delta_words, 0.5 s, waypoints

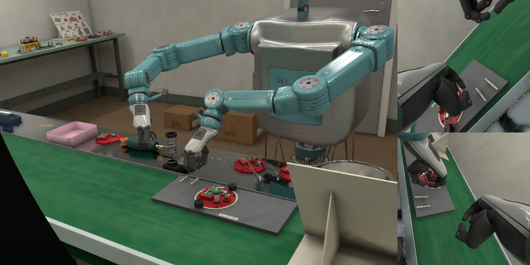R -195 500 1193, 0 100 -1, 6 -1 -100, 1, tips 18 36 107, 18 59 108, 7 44 74. L -39 563 1133, 0 100 0, 62 0 79, 1, tips 18 -35 107, 19 -59 108, 6 -44 74. Base. Camera 624, -2 36 93, 100 6 0

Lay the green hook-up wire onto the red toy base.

R right 0 close 1t500500500i500499500m500500500 L left 3 down 31 near 1 open 1t500501499i500499500m500500500 B500500500
